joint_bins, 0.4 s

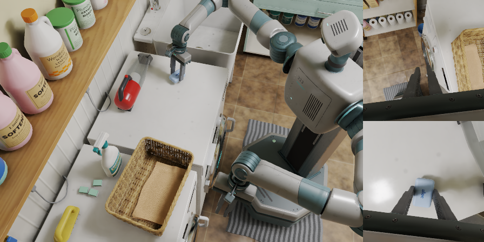R joints 77 93 -81 117 87 -78 10, 436 -553 886, 13 4 -99, 25 -97 0, 52. L joints 119 36 -110 102 -85 80 -77, 664 203 1059, 29 8 -95, 61 -78 12, 18. Torso joints 649. Camera 929 456 2183, -24 -48 -84, -87 49 -3

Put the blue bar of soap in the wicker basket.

144 104 151 129 139 91 145 84 128 128 128 128 128 128 128 37 128
